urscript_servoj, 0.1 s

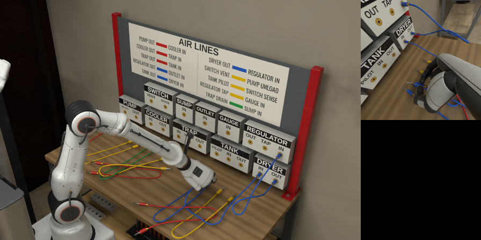R joints 25 11 122 -3 11 70, 635 -209 89, 55 38 -75, 19 -93 -33, 1, tips 25 49 155, 26 78 157, 9 64 89, -14 61 79, -31 59 72. Torso joints 439. Base. Camera -510 -989 1251, 66 53 -53, 62 -78 0
servoj([0.4333, 0.1883, 2.1351, -0.0522, 0.1894, 1.2147])
rq_move(254)
set_thumb([0.025, 0.049, 0.155])
set_index([0.026, 0.078, 0.157])
set_middle([0.009, 0.064, 0.089])
set_ring([-0.014, 0.061, 0.079])
set_little([-0.031, 0.059, 0.072])
set_torso([0.439])
set_base([0.000, 0.000, 0.0000])

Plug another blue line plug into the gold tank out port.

servoj([0.4192, 0.2755, 2.0075, -0.3128, 0.2919, 1.4293])
rq_move(255)
set_thumb([0.026, 0.062, 0.149])
set_index([0.028, 0.067, 0.150])
set_ring([-0.014, 0.060, 0.080])
set_little([-0.030, 0.059, 0.073])
set_base([0.000, 0.000, -0.0001])
